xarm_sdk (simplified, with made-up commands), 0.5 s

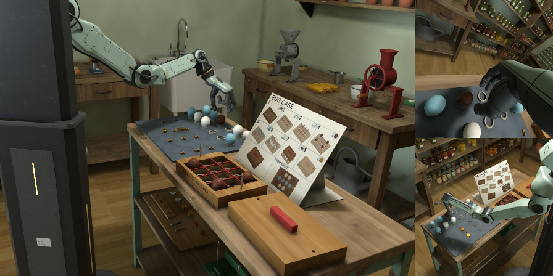R 597 -535 107, -1 0 -100, -16 -99 0, 46, tips 19 24 149, 31 88 150, 8 89 150, -13 48 80. Base. Camera -1223 -587 674, 93 6 -37, 8 -100 4
arm.set_servo_cartesian([597.2, -534.7, 107.0, 179.8, 0.4, -9.1])
arm.set_gripper_position(338)
arm.move_thumb(19.4, 23.5, 148.5)
arm.move_index(31.2, 88.3, 149.8)
arm.move_middle(8.4, 88.6, 150.1)
arm.move_ring(-13.4, 48.3, 79.6)
base.move(0.0, 0.0, 0.0)

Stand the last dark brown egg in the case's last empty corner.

arm.set_servo_cartesian([618.7, -532.0, 95.0, 179.7, -0.1, -9.0])
arm.set_gripper_position(339)
arm.move_thumb(19.4, 23.1, 148.5)
arm.move_index(31.2, 88.1, 149.7)
arm.move_middle(8.4, 88.6, 150.0)
arm.move_ring(-13.4, 48.5, 78.8)
base.move(0.2, 0.0, 0.0)
